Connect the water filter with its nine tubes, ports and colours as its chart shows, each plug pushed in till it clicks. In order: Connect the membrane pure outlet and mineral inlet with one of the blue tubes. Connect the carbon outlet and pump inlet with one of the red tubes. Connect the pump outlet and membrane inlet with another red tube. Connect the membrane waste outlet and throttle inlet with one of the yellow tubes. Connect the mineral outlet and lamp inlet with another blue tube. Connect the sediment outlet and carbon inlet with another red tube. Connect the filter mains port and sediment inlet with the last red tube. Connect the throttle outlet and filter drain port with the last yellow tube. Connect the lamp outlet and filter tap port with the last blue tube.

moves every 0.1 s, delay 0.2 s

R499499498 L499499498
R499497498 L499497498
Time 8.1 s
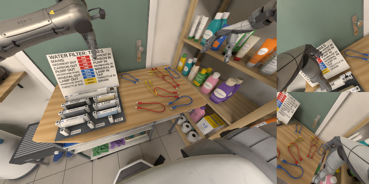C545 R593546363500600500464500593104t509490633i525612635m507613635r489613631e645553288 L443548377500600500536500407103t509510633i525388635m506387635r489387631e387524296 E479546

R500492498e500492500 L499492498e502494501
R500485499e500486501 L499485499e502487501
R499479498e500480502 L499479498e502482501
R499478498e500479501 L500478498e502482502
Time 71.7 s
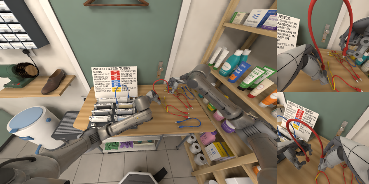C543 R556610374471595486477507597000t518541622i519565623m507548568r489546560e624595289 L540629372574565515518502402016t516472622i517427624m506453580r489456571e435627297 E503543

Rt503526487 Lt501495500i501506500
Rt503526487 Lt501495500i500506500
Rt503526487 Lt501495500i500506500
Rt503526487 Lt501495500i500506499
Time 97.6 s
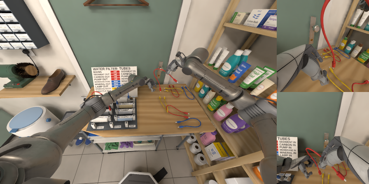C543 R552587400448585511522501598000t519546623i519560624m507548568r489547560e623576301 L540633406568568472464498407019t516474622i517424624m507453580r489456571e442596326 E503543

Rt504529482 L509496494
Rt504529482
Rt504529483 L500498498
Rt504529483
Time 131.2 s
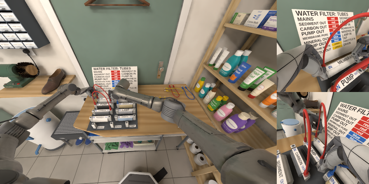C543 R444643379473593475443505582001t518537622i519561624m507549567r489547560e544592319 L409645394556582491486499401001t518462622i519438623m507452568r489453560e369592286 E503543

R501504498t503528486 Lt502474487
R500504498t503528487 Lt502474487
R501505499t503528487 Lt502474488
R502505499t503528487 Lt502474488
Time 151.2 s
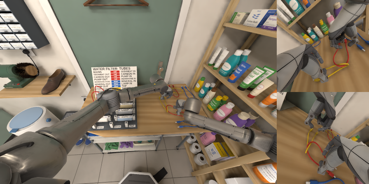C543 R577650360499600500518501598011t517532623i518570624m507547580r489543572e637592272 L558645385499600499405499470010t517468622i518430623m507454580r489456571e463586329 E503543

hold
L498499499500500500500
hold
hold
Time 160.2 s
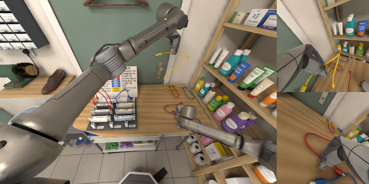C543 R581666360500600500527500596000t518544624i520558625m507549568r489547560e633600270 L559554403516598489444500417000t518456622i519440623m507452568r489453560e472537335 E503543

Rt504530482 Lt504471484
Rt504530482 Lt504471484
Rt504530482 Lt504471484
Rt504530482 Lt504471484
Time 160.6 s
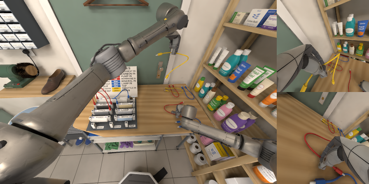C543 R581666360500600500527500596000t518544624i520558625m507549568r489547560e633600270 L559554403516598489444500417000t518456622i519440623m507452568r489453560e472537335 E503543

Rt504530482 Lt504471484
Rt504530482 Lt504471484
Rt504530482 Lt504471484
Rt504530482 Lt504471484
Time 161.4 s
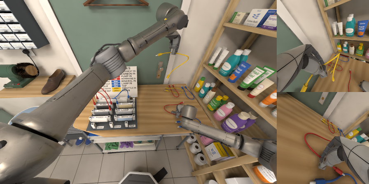C543 R581666360500600500527500596000t518544624i520558625m507549568r489547560e633600270 L559554403516598489444500417000t518456622i519440623m507452568r489453560e472537335 E503543

Rt504530482 Lt504471484
Rt504530482 Lt504471484
Rt504530482 Lt504471484
Rt504530482 Lt504471484
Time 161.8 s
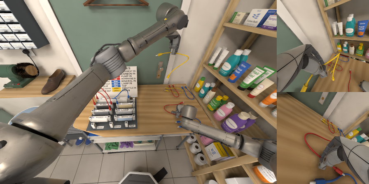C543 R581666360500600500527500596000t518544624i520558625m507549568r489547560e633600270 L559554403516598489444500417000t518456622i519440623m507452568r489453560e472537335 E503543

Rt504530482 Lt504471484
Rt504530482 Lt504471484
Rt502522487i504480485m500500502r500499502 Lt504471484
Rt499501496i500500495m500499506r500497506 Lt504471484
Rt497482499i498518499m500497509r500498506 Lt504471484
Rt496477500i497521500m499499508r500497508 Lt504471484
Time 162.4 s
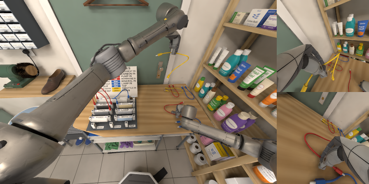C543 R581666360500600500527500596000t518544623i520558625m507548568r489547561e633600270 L559554403516598489444500417000t518456622i519440623m507452568r489453560e472537335 E503543

Rt496479500i497519501m499500505r500499506 Lt504471484
Rt499491499m500501504 Lt504471484
Rt500498500 Lt504471484
Ri500499500m500500501 Lt504471484
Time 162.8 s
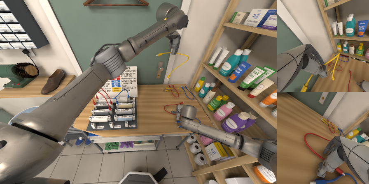C543 R581666360500600500527500596023t515523622i517578623m507547578r489543570e633600269 L559554403516598489444500417000t518456622i519440623m507452568r489453560e472537335 E503543

Lt504471484
Lt504471484
Lt504471484
Lt504471484
Lt504471484
Lt504471484
Lt504471484
Lt504471484
Lt504471484
Lt504471484
R499495499 Lt504471484
R499489499 Lt504471484
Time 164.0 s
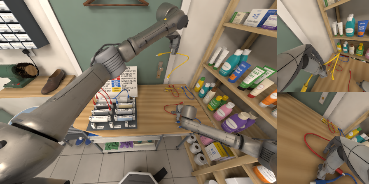C543 R581666360500600500527500596026t515521622i517580623m507547580r489543571e633600269 L559554403516598489444500417000t518456622i519440623m507452568r489453560e472537335 E503543

R499477499 Lt504471484
R499466499 L498499498t504471484
R497456501501502500500 L498504498501495499500t504471484
R496450504503505502500e505481511 L498511497501489499500t504471484
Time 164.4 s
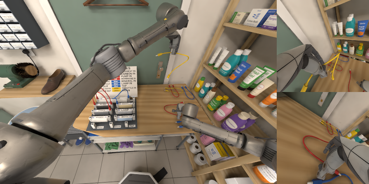C543 R581660360500600500527500596026t515521622i517580623m507547580r489543571e634598270 L559554403516598489444500417000t518456622i519440623m507452568r489453560e472537335 E503543

R491456510505511505500 L499520497501482498500t504471484
R488466516508517507500 L500527497501477497500t504471484
R486478518509520509500 L500531497501474497500t504471484
R485484519510521510500 L501531497501473497500t504471484
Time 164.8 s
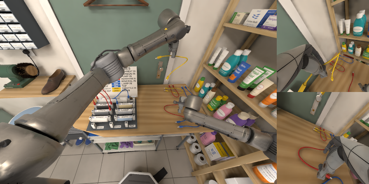C543 R578642364495600506538496592026t515521622i517580623m507547580r489543571e636592273 L560561403520598493461502408000t519456622i519440623m507452568r489453560e470543336 E503543

R485487519509521511500 L501530496500473496500t504471484
R486488519509520512500e476519514 L501530496500473495500t504471484
R486489518508519513500e477516514 L500530496499474495500t504471484
R486490517507517512500 L501529496499475494500t504471484
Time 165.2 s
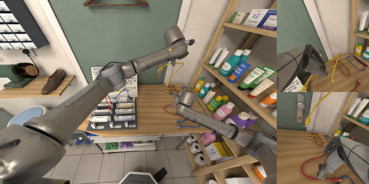C543 R572635373484596523565493576026t515521622i517580623m507547580r489543571e627601278 L560574402527596503499503400000t519456622i519440623m507452568r489453560e471554335 E503543

R489493513505513509500 L501523497499480495500t504471484
R492495508504509507500 L499516498499487497500t504471484
R496496503502505504500 L499507498500493499500t504471484
R498497500 Lt504471484
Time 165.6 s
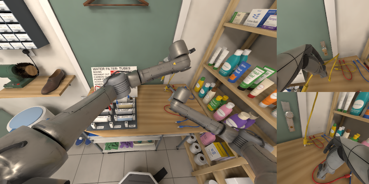C543 R568631380475590535581499559026t515521622i517580623m507547580r489543571e619607283 L562585402532594511531500405000t519456622i519440623m507452568r489453560e476563332 E503543

L499499498t504471484
Lt504471484
Lt504471484
Lt504471484
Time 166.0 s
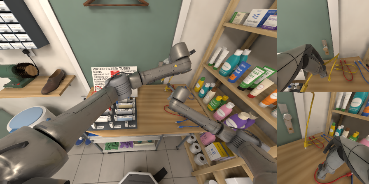C543 R567631381474589537582500557026t515521622i517580623m507547580r489543571e617608284 L562586402532594512535500406000t519456622i519440623m507452568r489453560e478564331 E503543

R499499499t500501500 Lt504471484
R500499505501497501500t501504500i501496501 Lt504471484
R502498513501493502500t500505499i500495499m500500499 Lt504471484
R504497525502488505500t500501500i500499500m500501500 Lt504471484
R505496534503484507500t500501500i500499500e510484506 Lt504471484
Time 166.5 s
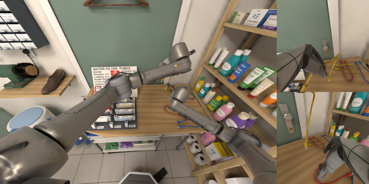C543 R567631382473589537581501558024t515522622i517579623m507547580r489543571e617608284 L562586402532594512535500406000t519456622i519440623m507452568r489453560e478564331 E503543

R500494536504486507500t500509498i501490497m500500499r500500498e504485511 Lt504471484
R492494532504490505500t500501500i500500501m500499500r500500501 Lt504471484
R486494525503494503500i500502501r500500501 Lt504471484
R484495518m500500501r500500501 Lt504471484
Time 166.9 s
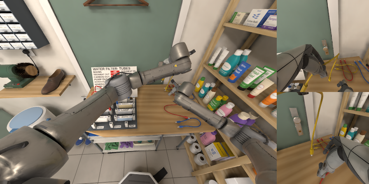C543 R568630394459585533569505572018t516527622i518574623m507547580r489543571e620603286 L562586402532594512535501406000t519456622i519440623m507452568r489453560e478564331 E503543

R486496511 Lt504471484
R491498506 Lt504471484
R495498502 Lt504471484
Lt504471484
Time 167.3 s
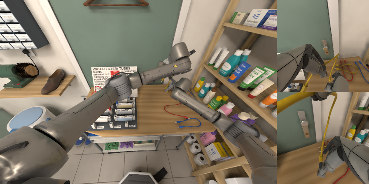C543 R562628403455584532565505576019t516526622i517576624m507547580r489543572e615602292 L562586402532594512535500406000t519456622i519440623m507452568r489453560e478564331 E503543

Lt504471484
Lt504471484
Rt500501500i500499500 Lt504471484
Rt501505500i500495500 Lt504471484
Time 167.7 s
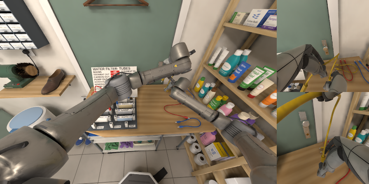C543 R561628404455583533565505576019t516526622i517576624m507547580r489543571e614602293 L562586402532594512535500406000t519456622i519440623m507452568r489453560e478564331 E503543

R501499498 Lt504471484
R501499497t501505500i501495500 Lt504471484
Rt501505500i501495500 Lt504471484
Ri501495500 Lt504471484
Rt501505500i500495500 Lt504471484
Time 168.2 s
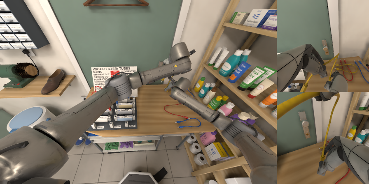C543 R562628403455583533565505576012t516531622i518571624m507547580r489543571e614602292 L562586402532594512535500406000t519456622i519440623m507452568r489453560e478564331 E503543

Rt501504500i500495500 Lt504471484
Rt500504500i500495500 Lt504471484
Rt501504500i501494500 Lt504471484
Rt501507498i502492496m500500499r500500499 Lt504471484
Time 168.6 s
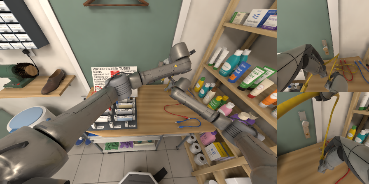C543 R562628403455583533565505576004t517536622i518565624m507547580r489543571e614602292 L562586402532594512535500406000t519456622i519440623m507452568r489453560e478564331 E503543

Rt502518492i504483489m500500497r500500497 Lt504471484
Rt503527487i505475483m500500496r500500497 Lt504471484
Rt503526487i501477484r500500497 Lt504471484
Rt504527487i498478486m500500497r500500497 Lt504471484
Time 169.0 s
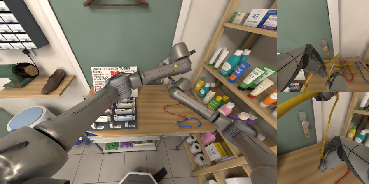C543 R562628403455583533565505576000t518538622i523562623m507547579r489543570e614602292 L562586402532594512535500406000t519456622i519440623m507452568r489453560e478564331 E503543

Rt504527487m500500497r500500497 Lt504471484
Rt504527487m500500497r500500497 Lt504471484
Rt504528487m500500497r500501497 Lt504471484
Rt504528487m500500497r500501497 Lt504471484
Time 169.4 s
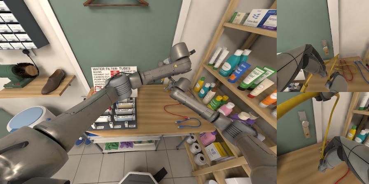C543 R562628403455583533565505576000t518538622i519562623m507547574r489543566e614602292 L562586402532594512535500406000t519456622i519440623m507452568r489453560e478564331 E503543

Rt504528486m500500497r500501497 Lt504471484
Rt504527486m500501497r500501498 Lt504471484
Rt504527486r500501498 Lt503475487i505523485m500500501r500501501
Rt504527486m500501498r500502499 Lt500491495i502509494m500501505r500502504
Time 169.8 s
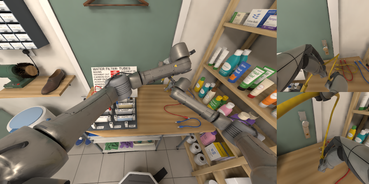C543 R562628403455583533565505576000t518538622i519562623m507547570r489544562e614602292 L562586402532594512535500406000t519456622i519440623m507452568r489453560e478564331 E503543

Rt504528486m500501499 Lt498511499i499491499m500501509r500501506
Rt504528486 Lt497518500i498485500m500501507r500503508
Rt504528486 Lt497520501i498483501r500502507
Rt504528486 Lt498511501i498491501m499500505
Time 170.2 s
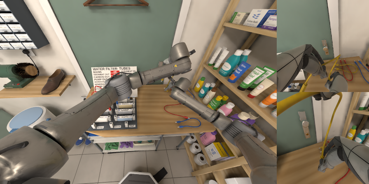C543 R562628403455583533565505576001t518538622i519562623m507548568r489547560e614602292 L562586402532594512535500406000t518461621i519436622m507453575r489455565e478564331 E503543

Rt504528486 Lt500503500
Rt503528486i505475484 Lt500499500i500501500m500500503
Rt503528486
Rt503528486
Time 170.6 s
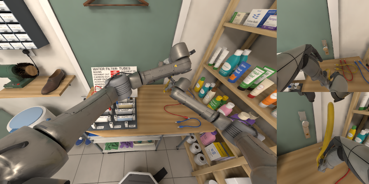C543 R562628403455583533565505576001t518538622i519562623m507549568r489547560e614602292 L562586402532594512535500406021t515475622i517423624m506453580r489457571e478564331 E503543

Rt503528486
Rt503528486
Rt503528486
Rt503528486
Rt503528486 L496495498
Rt503528486 L491488497500500499500e494495504
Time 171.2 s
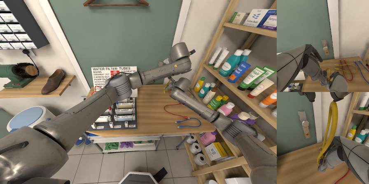C543 R562628403455583533565505576001t518538622i520562623m507549568r489547560e614602292 L562586402532594512535500406020t515475622i517424623m507453580r489457571e478564331 E503543

R499497499500498498500t503528486 L476489496500502497500e473504509
R498493498500494494500t503528486 L454499495500505494500e446523511
R496489498499489489500t503528486 L438509495500508492500e429535508
R495485497498484485500t503528486 L432515495500509491500e424539500
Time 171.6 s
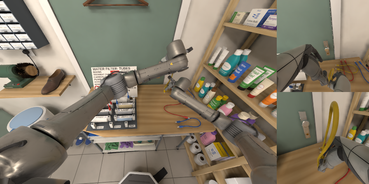C543 R561628403456584532563503577001t518538622i520562623m507549568r489547560e614601293 L555583401535593512533500406020t516475622i517424623m507453580r489457571e472564333 E503543

R497483496497481483500t503528486 L437523495501509490500e427541491
R499482495496480483500t503528486 L444533495501510489500
R499483496495479484500t503528486 L456545495501511489500
R498482497495479485500t503528486 L469556497502510488500
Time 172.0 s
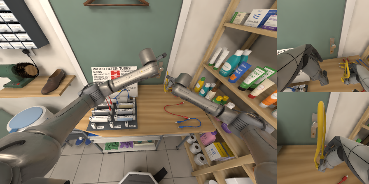C543 R562623402470593520543494590001t518538622i520562623m507549568r489547560e619592296 L530591399548587509521498402020t516475622i517424623m507453580r489457571e442580333 E503543

R497483497494478485500t503527486 L483563498502509488500
R497483496492478486500t503527486e500465516 L494566499502508489500e485539470
R497483496491479488500t503528486e497466517 L501565499503507489500e495534473
R498484497491480489500t503528487e494470516 L503562499504506490500e502531475
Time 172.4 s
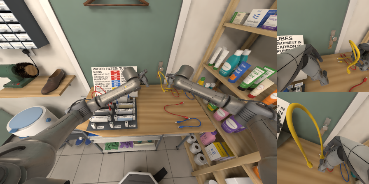C543 R562616400488599506511496599001t518538622i520562623m507549568r489547560e621580302 L520614398562578502506498400020t516475622i517424623m507453580r489457571e423600321 E503543

R498487497492483491500t503528487 L503552499503505491500e505524481
R498490497494488494500t503527487 L502538499502503493500
R498493498496493497500t503527486 L501522499501502496500
Rt503527486 L501509499
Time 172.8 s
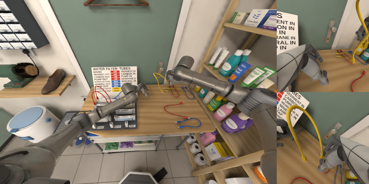C543 R561611399504600493485508598001t518538622i520562623m507549568r489547560e620567307 L522638398572569499498501400020t516475622i517424623m507453580r489457571e421612311 E503543

Rt503527487
R500499498500500500500t503527487
Rt503527487 L499499498
Rt503527487
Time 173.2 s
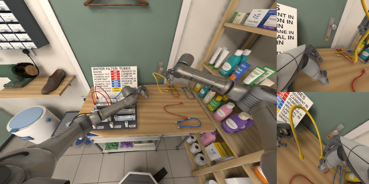C543 R561610398506599490481511598001t518538622i520562623m507549568r489547560e619565309 L522642398573568499496502400020t516475622i517424623m507453580r489457571e422615309 E503543

Rt503527487 L499499499
Rt503527487
Rt503527487
Rt503527487
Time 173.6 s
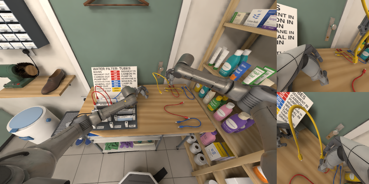C543 R562610398506599490481511598001t518538622i520562623m507549568r489547560e619565309 L522642398573568499496502400020t516475622i517424623m507453580r489457571e422615309 E503543

Rt503527487
Rt503527487
Rt503527487
Rt503527487
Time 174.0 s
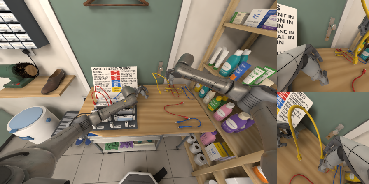C543 R562610398506599490481511598001t518538622i520562623m507549568r489547560e619565309 L522642398573568499496502400020t516475622i517424623m507453580r489457571e422615309 E503543

Rt503527487
Rt503527487
Rt503527487
Rt503527487
Rt503527487
Rt503527487 L504496497501502498500
Rt503527487 L511493494501504494500
Rt503527487 L520488491501508490500
